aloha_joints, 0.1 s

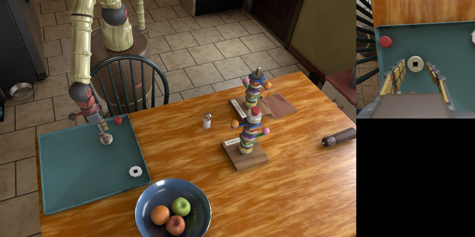R joints 44 22 38 81 13 44 -125, 474 -364 56, 5 17 -98, 95 -32 -1, 65. Torso joints 162. Base. Camera 1381 -679 1130, -53 43 -73, 63 78 1
[0.764, 0.385, 0.661, 1.412, 0.226, 0.776, -2.177, 0.49, 0.162, 0.000, 0.000, 0.000]

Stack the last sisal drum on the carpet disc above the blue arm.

[0.768, 0.405, 0.677, 1.406, 0.243, 0.744, -2.200, 0.19, 0.162, 0.000, 0.000, 0.000]
